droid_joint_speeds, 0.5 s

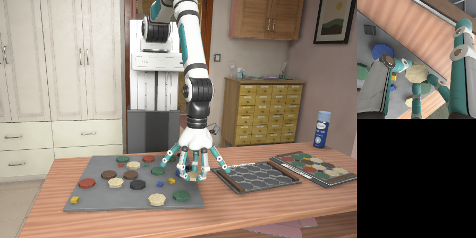R joints -10 63 84 0 32 25, 636 98 52, 0 0 -100, 97 -26 0, 43, tips 0 -29 146, 101 -33 139, 18 24 146, -17 24 146, -101 -33 138. Torso joints 861. Base. Camera 1347 -52 412, -96 13 -26, 13 99 4

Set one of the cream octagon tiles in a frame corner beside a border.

[-0.34, 0.11, -0.27, 0.00, 0.16, -0.21, 0.82, 0.000, 0.000, 0.000, 0.004, -0.002, -0.003, -0.002, 0.000, 0.001, 0.000, 0.000, 0.000, 0.009, 0.002, 0.006, 0.000, 0.000, 0.000, 0.000]
